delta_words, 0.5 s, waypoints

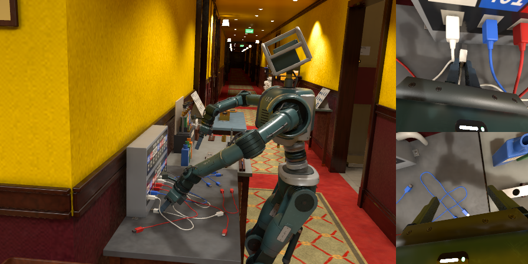R 19 487 2013, -33 94 3, 9 -1 100, 110. L -124 627 1432, -58 80 17, 29 0 96, 15. Base. Camera 645, 1 20 98, 100 -4 0

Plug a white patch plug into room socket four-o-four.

R right 0 L left 9 down 2 away 2 tipaway 0 open 10 B500500500
